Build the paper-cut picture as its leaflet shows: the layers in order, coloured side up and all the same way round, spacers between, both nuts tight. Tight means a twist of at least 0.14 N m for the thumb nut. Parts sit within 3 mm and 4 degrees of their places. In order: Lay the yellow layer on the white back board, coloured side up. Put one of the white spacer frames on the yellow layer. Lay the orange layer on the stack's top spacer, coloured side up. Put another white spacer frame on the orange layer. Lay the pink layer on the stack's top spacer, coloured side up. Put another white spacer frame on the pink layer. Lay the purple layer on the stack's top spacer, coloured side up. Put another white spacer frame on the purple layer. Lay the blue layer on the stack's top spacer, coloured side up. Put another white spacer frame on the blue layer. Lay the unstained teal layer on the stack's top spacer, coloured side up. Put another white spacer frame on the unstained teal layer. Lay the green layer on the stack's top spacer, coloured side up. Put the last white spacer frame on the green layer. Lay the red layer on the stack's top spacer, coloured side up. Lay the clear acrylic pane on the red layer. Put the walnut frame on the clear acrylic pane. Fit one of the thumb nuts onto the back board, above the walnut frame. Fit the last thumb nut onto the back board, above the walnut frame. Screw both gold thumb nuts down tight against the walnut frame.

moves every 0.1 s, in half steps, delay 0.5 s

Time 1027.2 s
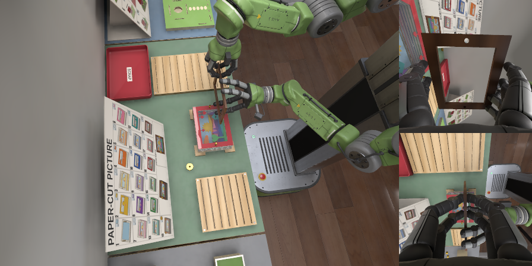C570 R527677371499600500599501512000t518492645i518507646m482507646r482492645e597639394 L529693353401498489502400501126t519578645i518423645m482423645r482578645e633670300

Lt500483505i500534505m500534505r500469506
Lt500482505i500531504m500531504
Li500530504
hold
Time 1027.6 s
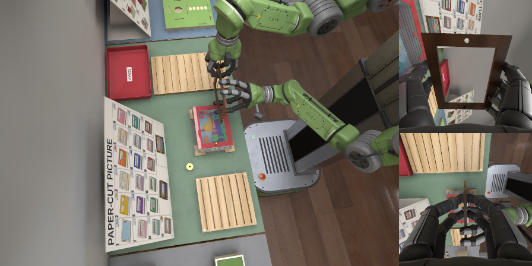C570 R527677371499600500599501513000t518492645i518507646m482507646r482492645e597639394 L529693353401498489502400501126t519572646i518429646m482428646r482573646e633670300

Li500529504
Rt500523486i500467479m500468478r500533479
Rt500508497i500488495m500488495r500512495
Rt500499500i500500501m500500501r500500501
Rt500499500i500501500m500501500r500499500
Rt500499499i500501499m500501499r500499499
Rt500499499i500501499m500502499r500499499
Rt500494500i500506500m500507500r500495500
Rt500487501i500514500m500514500r500487500
Rt500489501
Ri500508500m500508500r500492500
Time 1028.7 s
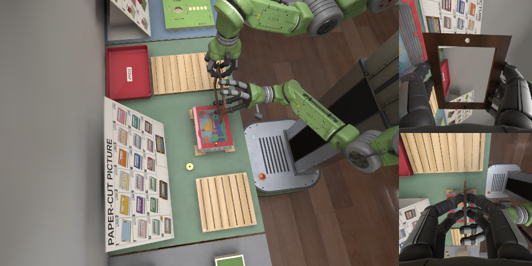C570 R527677371499600500599501512004t519490646i518510647m482509647r482489647e597639394 L529693353401498489502400502125t518572647i518431647m482431647r482572647e633670300

Rm500503501
Rr500500501
hold
hold
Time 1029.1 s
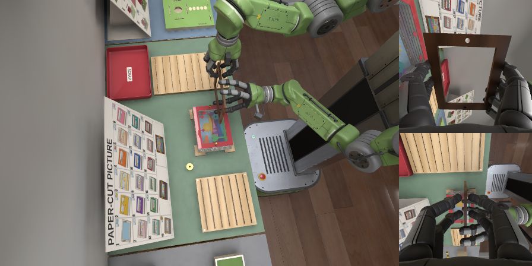C570 R527677371499600500599501512022t518481646i518518646m482518646r482482646e597639394 L529693353401498489502400501125t519573647i518431647m482431647r482572647e633670300

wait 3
R501498506
R499498515
R498498533 L502498498501500496500
R495498548502498498500 L501498494502500489500
R493498555502496498500 L501498485504500479500
R490500551500492500500t500497500i500503500m500503500r500497500 L502498479504498471500
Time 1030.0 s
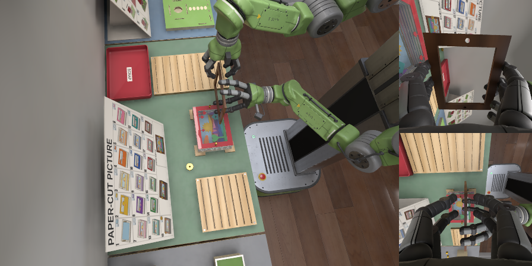C570 R527677371499600500599501512030t518477646i518523646m482523647r482477647e597639394 L529693353401498489502400501125t519573647i518431647m482431647r482572647e633670300

R487506539500484500500t500496500r500496500 L502498477505498464500
R483512526502476500500i500503500 L501498475505500462500
R478516515502470502500 L501498473505500462500
R475518509500466502500 L501498475505498462500
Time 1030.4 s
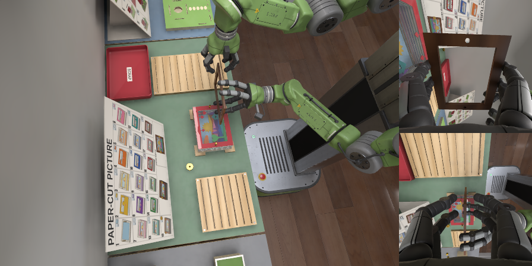C570 R526677377500600500599500513030t518477646i518523646m482523647r482477647e597638395 L529693352401501489498400501125t519573647i518431647m482431647r482572647e634670299

R477520507500464500500 L501498475507498462500
R477520507500466500500e484496499 L499498476505498462500e501498504
R477518507500466502500 L500500478505500462500
R477518507500466502500 L498504480504498460500
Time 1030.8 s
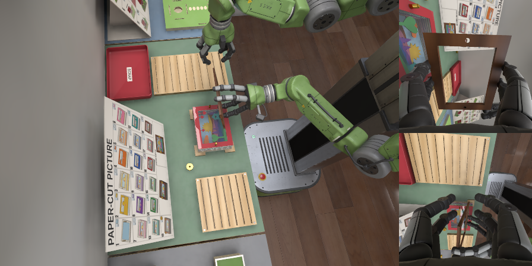C570 R522679386501600500596499527037t518474646i518526646m482526647r482474647e595638397 L529693347405530489471404497125t519573647i518431647m482431647r482572647e638668295

R477520507500466502500 L495508485504498460500
R477520507498464502500 L494512491505500462500
R475518507498464502500 L495516493505500462500
R477518507500466502500 L492516491504500460500
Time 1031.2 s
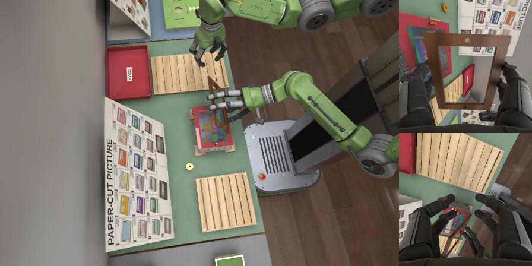C570 R518683388501600500588499548037t518473646i518526646m482526647r482473647e591638397 L529694342415552489448415493125t519573647i518431647m482431647r482572647e638667296

R479520506500468502500 L492518491504500460500
R479518506500468502500 L492518491505500462500
R479516506500468502500 L494518491505500462500
R481516506500472500500 L494518491505500462500
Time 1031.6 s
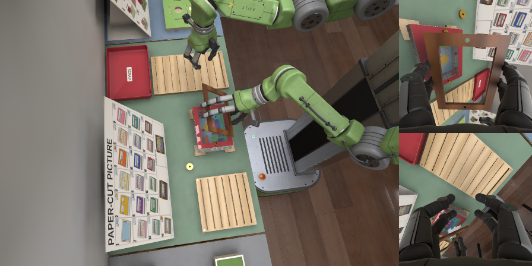C570 R511688389501600500570499572037t518473646i518526646m482526647r482473647e586638397 L528697339436577492424436490125t519573647i518431647m482431647r482572647e630666303

R488510502500480500500 L492520491505498462500
R494504501500488502500 L493524493505498462500
R500502500 L495526495504500467500
L499526496503500473500
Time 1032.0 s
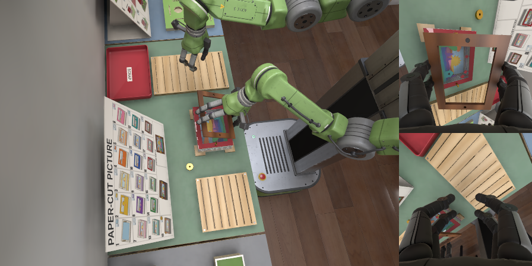C570 R506692391500600500553500585037t518473646i518526646m482526647r482473647e583638397 L527701337457590495410457488125t519573647i518431647m482431647r482572647e621664308

L502522498502500481500
L502514498502500489500
L502504500
hold
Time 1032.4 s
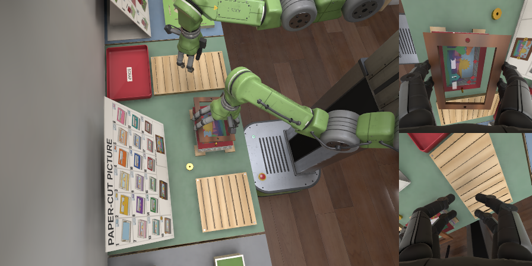C570 R503694391500600501538499593037t518473646i518526646m482526647r482473647e580637397 L525708336488599499402487486125t519573647i518431647m482431647r482572647e604659312

hold
R502498500
L502500500
L502504498
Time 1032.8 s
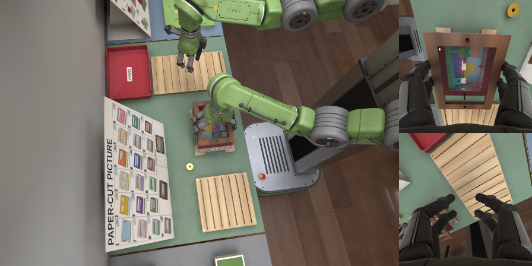C570 R503695392500600501538500592037t518473646i518526646m482526647r482473647e580638398 L525712335500600500401500487125t519573647i518431647m482431647r482572647e599657313

L504508497498500500500
L504512497
L504518499498500500500
L502520500
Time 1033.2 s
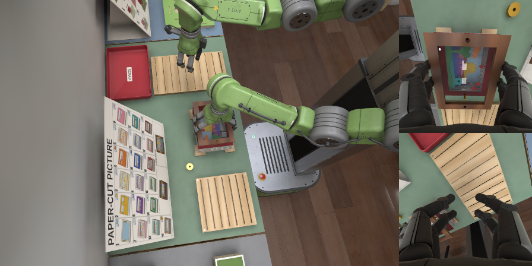C570 R503695392500600500538500592037t518473646i518526646m482526647r482473647e580638398 L525712336500600500401500487125t519573647i518431647m482431647r482572647e599657313

L502520500
L502518500
L502514500t500489503i500520503m500521504r500478505
Lt500498501i500505502m500505502r500494502
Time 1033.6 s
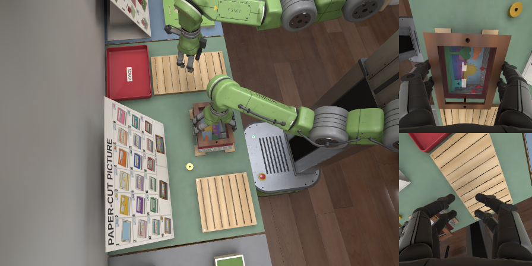C570 R503695392500600501538500592037t518473646i518526646m482526647r482473647e580638398 L526715335500600499401500487125t519573647i518431647m482431647r482572647e599658313

Lt500503499i500496499m500496499r500503499
Lt500504499i500496499m500496499r500504499
Lt500503499i500496500m500496500r500503499
Lt500503499i500497500m500497500r500503499
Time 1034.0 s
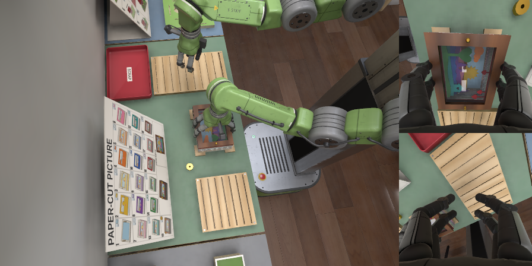C570 R503695392500600501538500592037t518473646i518526646m482526647r482473647e580638398 L526719335500600499401500486119t519570648i518435648m482435648r482569648e599659313

Lt500505497i500493497m500493497r500505497
Li500494497m500494497r500505497
Lt500502498i500494497r500503498
Li500497499m500497499
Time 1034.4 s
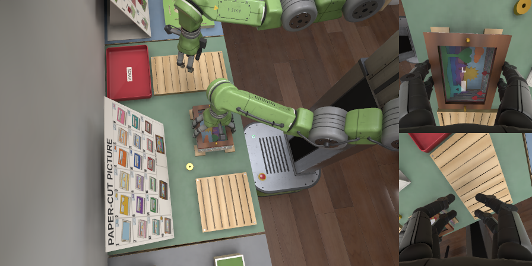C570 R503695392500600500538500592037t518473646i518526646m482526647r482473647e580638398 L526719335500600499401500487126t519575646i518429647m482429647r482574646e600659313

L502500498
Li500499500
hold
L502498500
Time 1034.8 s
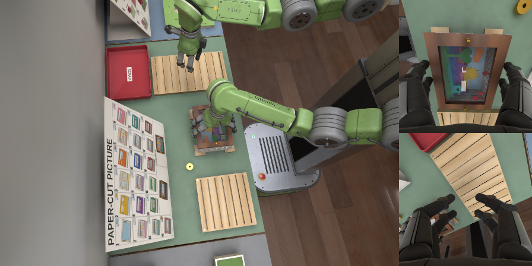C570 R503695392500600500538500592037t518473646i518526646m482526647r482473647e580638398 L526719335500600499401500487126t519579644i518423644m482423644r482578644e600659313

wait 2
R498502492500504500500 L502494500
R494508483500510500500 L502486500t500497502i500504502m500503502r500500501
R487516466500520500500 L502468500t500491503i500509503m500509503r500494503
R480526449500530500500 L502452498t500488503i500513502m500513502r500490503
R476530440498536500500 L496438493500496500500m500511501r500488502
R475532438498538502500 L493432483500492500500i500511500m500511500r500490501
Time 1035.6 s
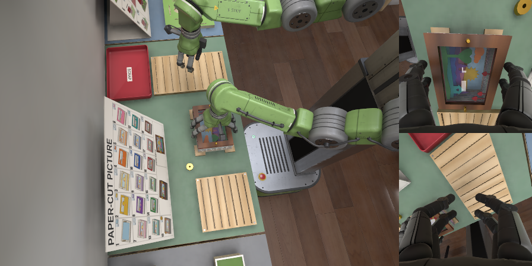C570 R503695391500600501538500592037t518473646i518526646m482526647r482473647e580638397 L526719335500600499401500487126t519579643i518421644m482421644r482579644e600659313

R476536442500534502500 L486428470500486500500i500512500m500512500r500488500
R480540451498528502500 L482426459500480500500t500496500i500512500m500512500r500488500
R487546468498520502500 L478424449500476498500t500492500i500512500m500512500r500489500
R496550482498510502500 L474420444500474498500t500490500i500512500m500512500r500488500
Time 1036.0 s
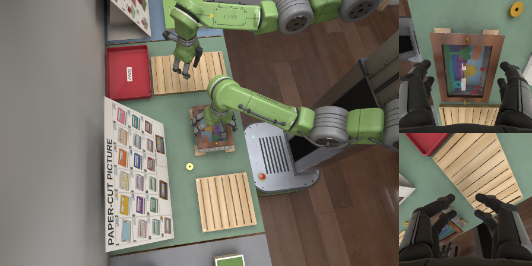C570 R499699383501600500554499584037t518473646i518526646m482526647r482473647e574639394 L526711335499600499401499486121t519569647i518432647m482432647r482571646e599657313

R501538494498504502500 L472422444500474500500t500491500i500512500m500512500r500488500
R502522500 L473424446500474500500t500491500i500512500m500512500r500488500
R502510502 L475426448500474498500t500491500i500512500m500512500r500488500
L475426448500474498500t500491500i500512500m500512500r500488500
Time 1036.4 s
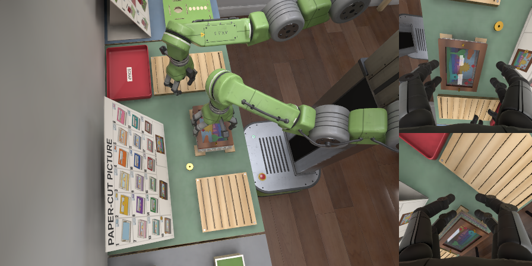C570 R494708372501600500572499570037t518473646i518526646m482526647r482473647e569641389 L522696328499600499403499475102t518564647i518446647m482446647r482557647e595651311

L475426448500476500500t500490500i500512500m500512500r500488500
L475426448500476500500t500490500i500505500m500505500r500489500
L475428448498476500500t500490500i500505500m500505500r500495500
L478434451498478500500t500488500r500496500
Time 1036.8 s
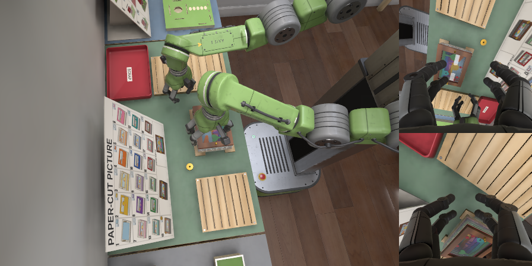C570 R494715370500600500574500568037t518473646i518526646m482526647r482473647e568643389 L516680316499600500410499457076t518551647i518460647m482460647r482543647e588641307

L487450466500484500500t500498500
L494470481500490500500t500495499i500509498m500509498r500490498
L498486492i500501500m500501500r500499500
Lt500494499i500504499m500504499r500495499
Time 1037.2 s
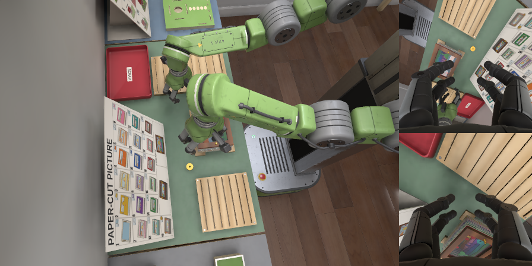C570 R493715370500600499574500568037t518473646i518526646m482526647r482473647e568643389 L510664305500600500420500441052t518539647i518471647m482471647r482529647e582628303

Lt500489498i500511497m500511497r500489497e513466502
Lt500498501i500497501m500497501r500503501
Lt500501501r500506501e513466502
Lm500491502e513466502
